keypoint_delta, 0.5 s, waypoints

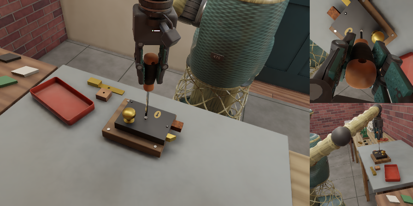R 14 315 422, 0 100 0, -99 0 -14, 30. Camera 540, 6 70 71, 100 -8 0

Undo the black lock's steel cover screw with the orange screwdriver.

R499495499463499477536500525
